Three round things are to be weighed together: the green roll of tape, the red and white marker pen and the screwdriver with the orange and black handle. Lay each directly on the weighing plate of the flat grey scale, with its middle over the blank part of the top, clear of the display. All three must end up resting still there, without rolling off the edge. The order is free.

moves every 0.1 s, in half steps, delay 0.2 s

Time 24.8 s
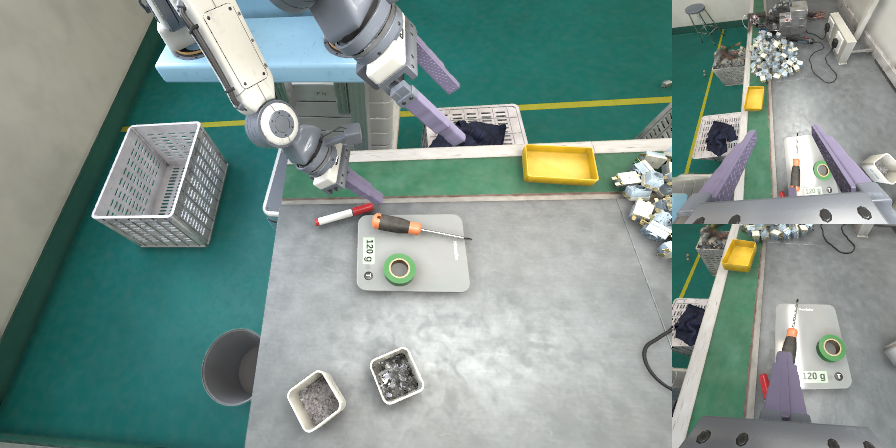C562 R504639332561578491485500401000e438535379 L529585331566575495492500400080e493508401

R483504503500494500540
R465512507500486500500
R444518512501476497500
R433522516501468497500
R427526518501464497500
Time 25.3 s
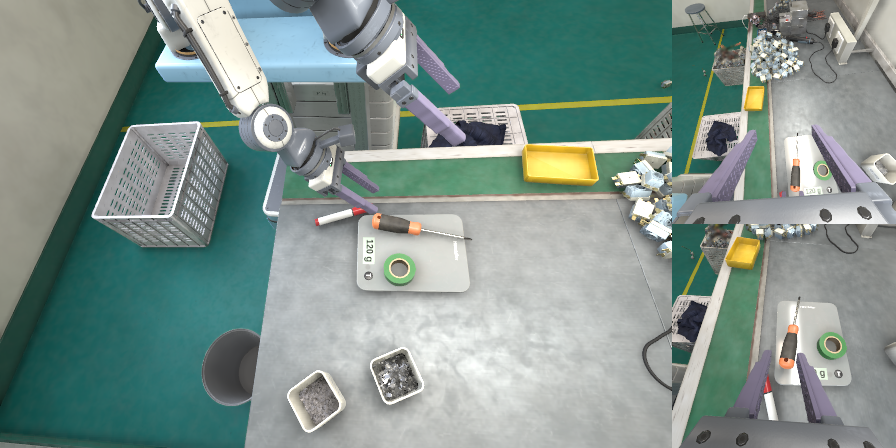C562 R500641332562578494490500400040e436535378 L529585331566575495492500400080e493508401

R425532519501462497500
R434538518501464497500
R447544517501468497500
R468544512500478500500
R485540509
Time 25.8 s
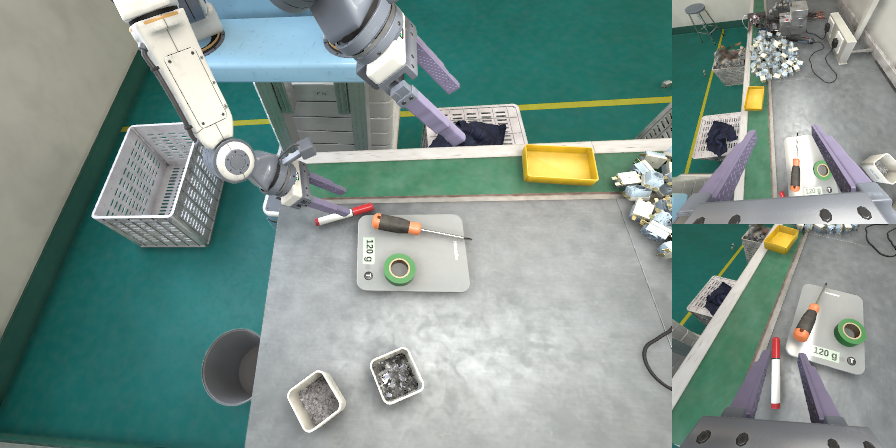C562 R485647336563577511517500401040e429539371 L529585331566575495492500400080e493508401

R496526505
R499512503500500500500
hold
hold
R505516501
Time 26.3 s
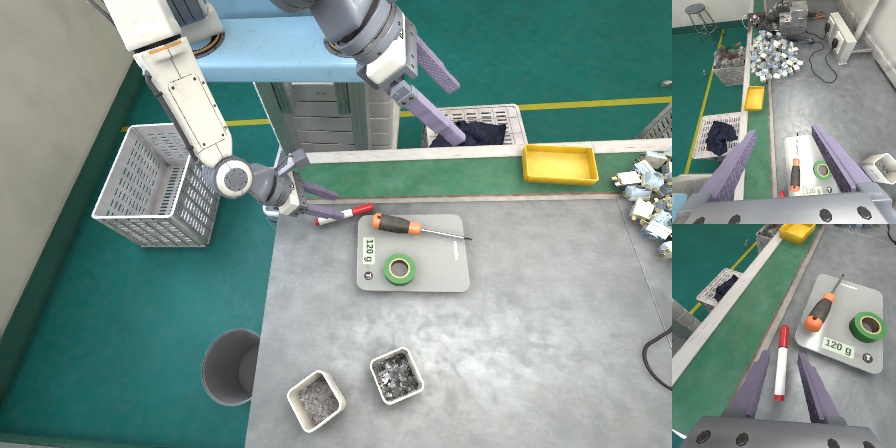C562 R482654338562577515524500403040e428544367 L529585331566575495492500400080e493508401

R511534503
R516548504
R516548504
R515542502
R511532503
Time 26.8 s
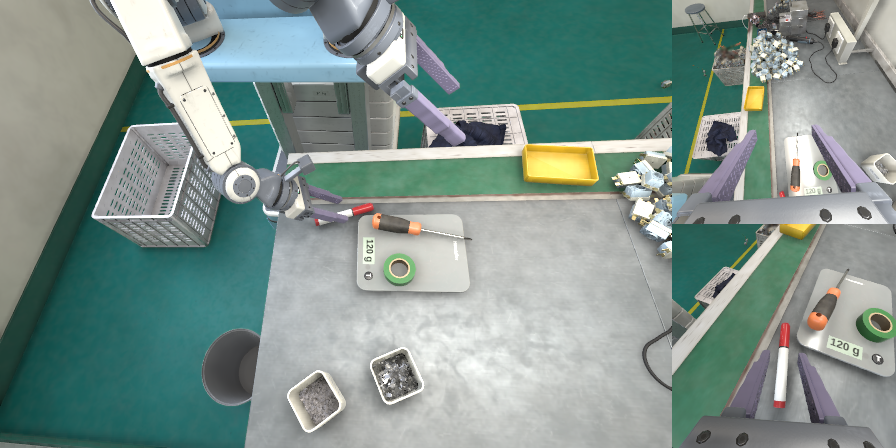C562 R484660338562577516524500403040e429548365 L529585331566575495492500400080e493508401

R505518501
R503508501
hold
hold
hold
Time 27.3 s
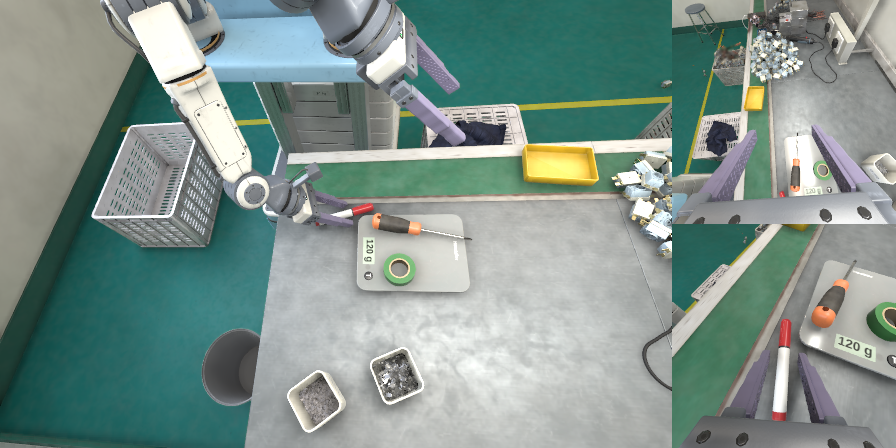C562 R485665339562577516524500403040e432553363 L529585331566575495492500400080e493508401

R500500500500500500460
hold
hold
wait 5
R502472499
R505442497500502500500
